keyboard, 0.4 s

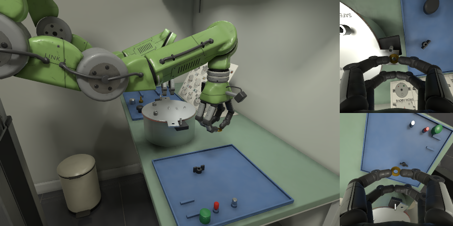R 130 300 557, 0 100 0, -78 0 -63, 14, tips 18 -16 131, 18 15 131, -18 2 128, -18 -12 129. L -12 330 959, 0 100 0, -12 0 99, 15, tips 18 10 130, 18 -20 130, -18 -6 131, -18 6 131. Base. Camera 465, 0 41 91, 100 1 0

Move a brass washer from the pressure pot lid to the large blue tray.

R> x14 L> r7 x15 thumb 0 -1 0 index 0 1 -1
